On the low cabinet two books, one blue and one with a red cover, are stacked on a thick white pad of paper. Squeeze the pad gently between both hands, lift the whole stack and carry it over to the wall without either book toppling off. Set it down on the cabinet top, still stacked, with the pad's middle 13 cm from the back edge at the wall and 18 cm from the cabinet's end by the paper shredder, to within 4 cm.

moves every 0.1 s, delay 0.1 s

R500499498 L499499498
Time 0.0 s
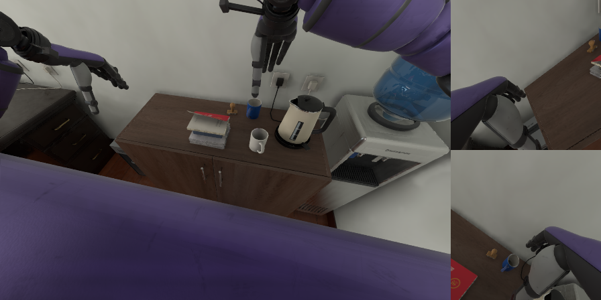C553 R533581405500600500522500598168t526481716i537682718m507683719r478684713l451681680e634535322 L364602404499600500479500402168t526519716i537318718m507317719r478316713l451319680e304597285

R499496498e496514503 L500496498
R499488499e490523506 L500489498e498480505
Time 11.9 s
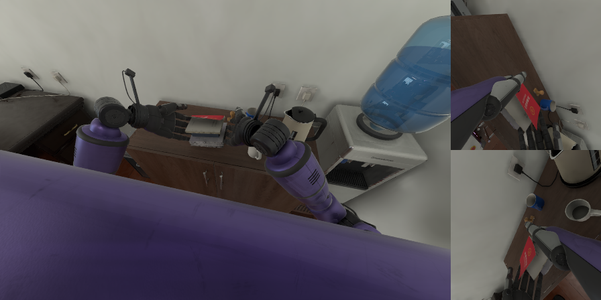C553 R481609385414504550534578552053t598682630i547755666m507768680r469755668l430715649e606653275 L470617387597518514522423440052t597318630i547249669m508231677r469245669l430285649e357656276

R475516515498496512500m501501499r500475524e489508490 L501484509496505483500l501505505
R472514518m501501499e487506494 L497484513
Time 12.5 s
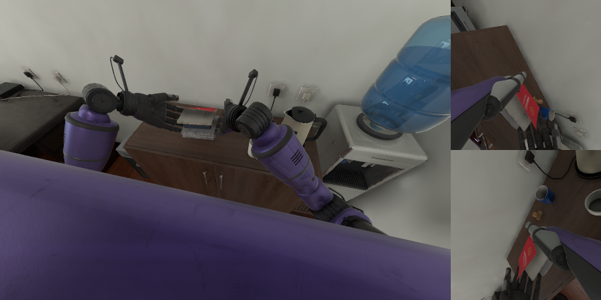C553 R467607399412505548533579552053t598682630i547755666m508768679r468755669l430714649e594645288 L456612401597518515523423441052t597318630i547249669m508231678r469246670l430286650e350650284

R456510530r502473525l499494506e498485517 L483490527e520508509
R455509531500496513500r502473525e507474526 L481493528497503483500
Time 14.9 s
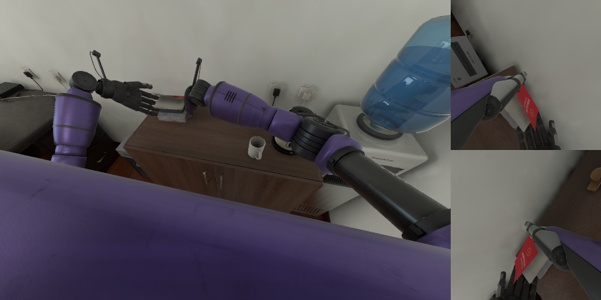C553 R422625447410511542533580550053t598682630i547755666m508769678r470745680l431713651e572589326 L406625447596518520527423442050t597318630i547249669m507236683r466252676l430285649e342637299

R509490493501495506500r500486511l500501499e517502500 L485491500499503495500m501497496r503515513
R514491493501496506500r500490507e521504500 L481491501499502495500m501495494r503514511
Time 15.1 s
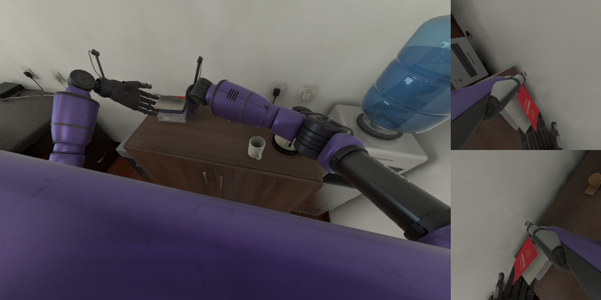C553 R424623447409511541533579551053t598682630i547755666m508769678r470736688l430714650e576588327 L403624448597519518526423441049t597318630i547249669m507237684r467260684l430285649e341635300

R515491494r499500500e520505499 L481491501m501495495r503506504
R513494496r499511491 L485493500r501494496
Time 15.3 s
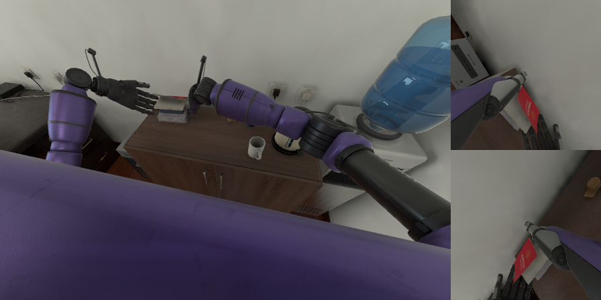C553 R427621446409509539530580552053t598682630i547755666m508769678r470730692l430715649e580589327 L399623448597516517523422442051t597318630i547249669m507233680r469269691l430285649e340634301

R507496497r499520482 L492494500r500483486
Lr499481483
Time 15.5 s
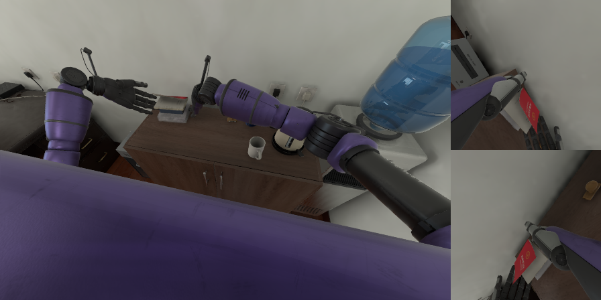C553 R430620445408508539529580552053t598682630i547755666m508769678r469738686l431715649e583589327 L397622448597515517522422442052t597318630i547249669m508231678r470264687l430285649e340634301

Rr500512488 Lr500487486
hold
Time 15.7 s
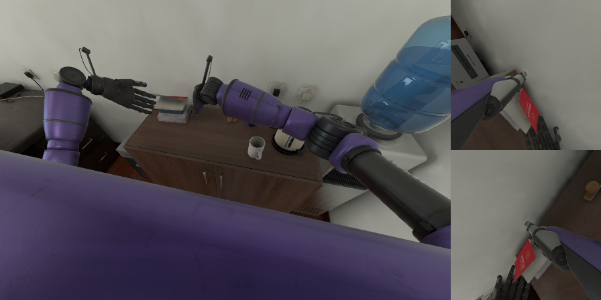C553 R430620445408507538528581552053t598682630i547755666m508769678r469749675l431715649e583590327 L396621449597515517522422442052t597318630i547249669m508231678r469251675l430285649e339634301

Lr500497497
Lr500499499
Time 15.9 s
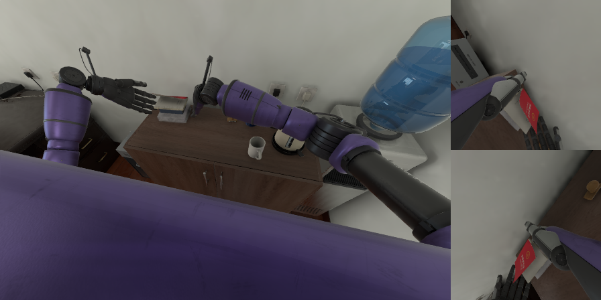C553 R430620445408506538527581553053t598682630i547755666m508769678r469753671l431715649e583590327 L396621449597515517522422442052t597318630i547249669m508231678r469247671l430285649e340634301

R501498497 L500498498
R501498497
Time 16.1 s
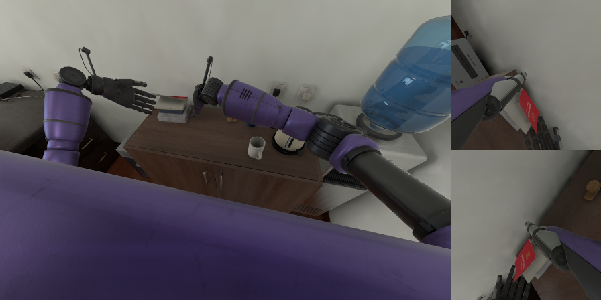C553 R430620445408506538527581553053t598682630i547755666m508769678r469753671l431715649e584590326 L396621449597515517522422442052t597318630i547249669m508231678r469247670l430285649e339634301

R501498497
hold
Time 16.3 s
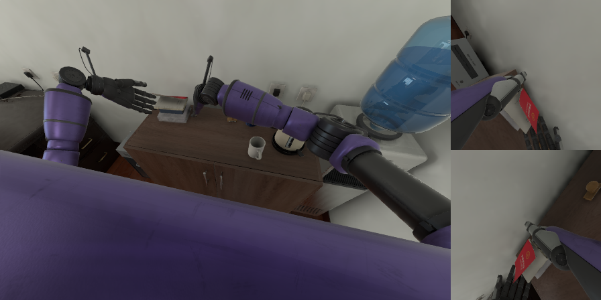C553 R430620445408506538527581553053t598682630i547755666m508769678r469753671l431715649e584590327 L396621448597515517522422442052t597318630i547249669m508231678r469247670l430285649e339634301

hold
R505492495 L494491497
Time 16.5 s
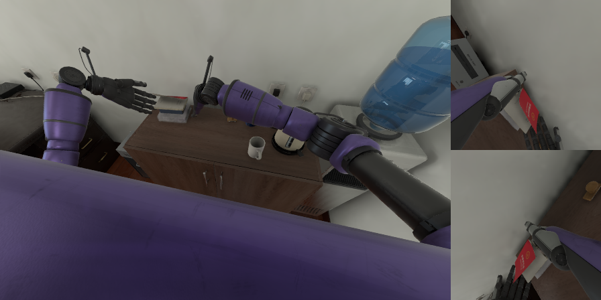C553 R430620445408506538527581553053t598682630i547755666m508769678r469753671l431715649e584590327 L396621448597515517522422442052t597318630i547249669m508231678r469247670l430285649e339634301

R510483491 L488482494
R511470483e515490504 L485469486
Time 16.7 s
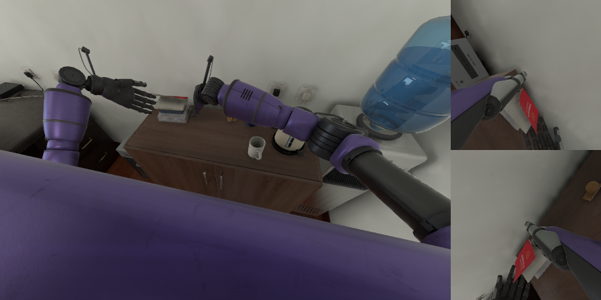C553 R432618444408506538527581552053t598682630i547755666m508769678r469753671l431715649e587590326 L395619448597514517522422442052t597318630i547249669m508231678r469247670l430285649e338633301

R505461474e516486504 L488461477
R501457466e515482505 L490457469
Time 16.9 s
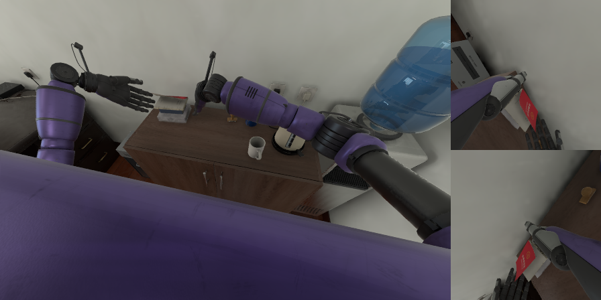C553 R434611440408506539528581552053t598682630i547755666m508769678r469753671l431715649e591586327 L392612445597514518522422442052t597318630i547249669m508231678r469247670l430285649e335630300

R498457462e514482504 L491457465
R497467468e508492502 L494467469
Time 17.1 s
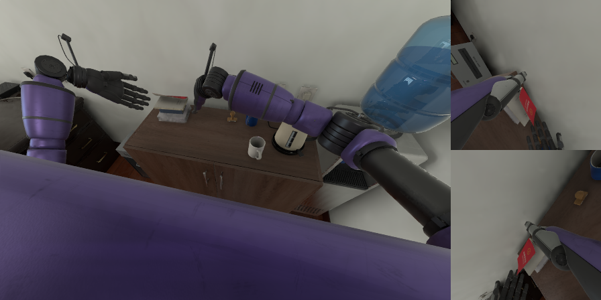C553 R435602433408507540529581552053t598682630i547755666m508769678r469753671l431715649e595582329 L390603438597515519524422442052t597318630i547249669m508231678r469247670l430285649e331629297

R496478477e503504499 L496478478
R497491489e501508498 L498491489
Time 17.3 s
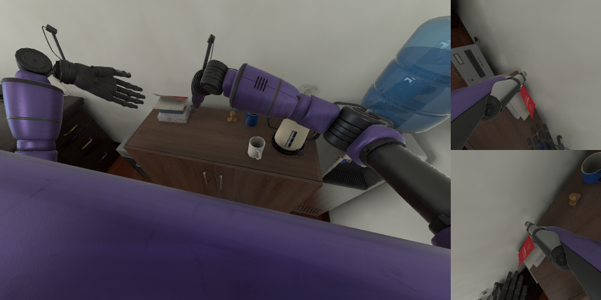C553 R435595428408508539530580552053t598682630i547755666m508769678r469753671l431715649e595582329 L388597433597516520525422443052t597318630i547249669m508231678r469247670l430285649e329628295

R498497496 L499497496
hold
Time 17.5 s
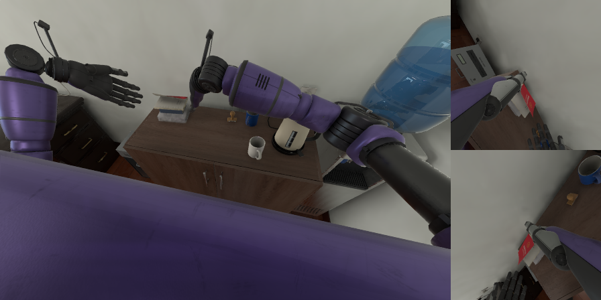C553 R434594426408508539529581552053t598682630i547755666m508769678r469753671l431715649e595582329 L388595431597516519524422443052t597318630i547249669m508231678r469247670l430285649e329628295

hold
hold
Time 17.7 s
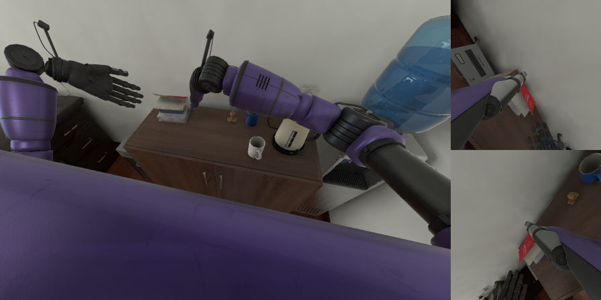C553 R434594426408507538528581552053t598682630i547755666m508769678r469753671l431715649e596583328 L388595431597515517522422442052t597318630i547249669m508231678r469247670l430285649e329628295

hold
R499499498
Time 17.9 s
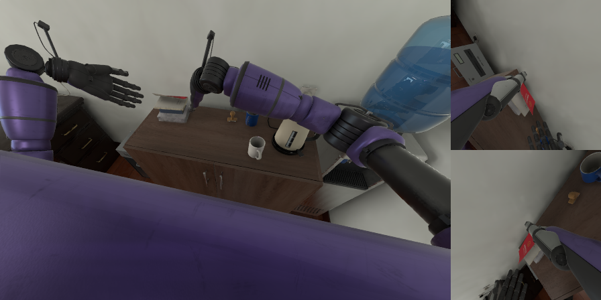C553 R434594425408506538527581553053t598682630i547755666m508769678r469753671l431715649e596583328 L388595431597515517522422442052t597318630i547249669m508231678r469247670l430285649e329628295

hold
hold
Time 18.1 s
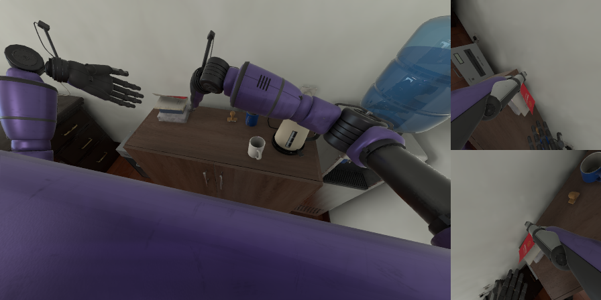C553 R434594425408506538527581553053t598682630i547755666m508769678r469753671l431715649e596583328 L388595431597515517522422442052t597318630i547249669m508231678r469247670l430285649e329628295

R499499498 L500499498
hold
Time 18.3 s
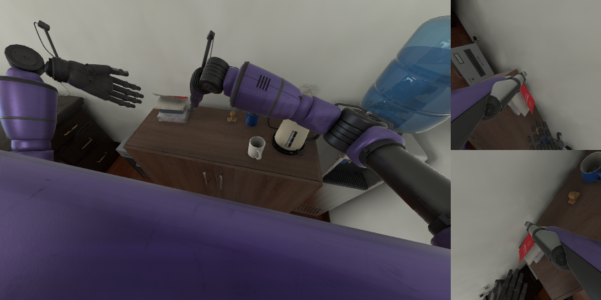C553 R434594425408506538527581553053t598682630i547755666m508769678r469753671l431715649e596583328 L388595431597515517522422442052t597318630i547249669m508231678r469247670l430285649e329628295

hold
hold
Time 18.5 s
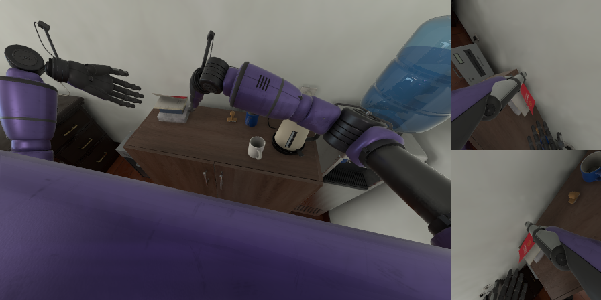C553 R434594425408506538527581553053t598682630i547755666m508769678r469753671l431715649e596583328 L388595430597515517522422442052t597318630i547249669m508231678r469247670l430285649e329628295

done
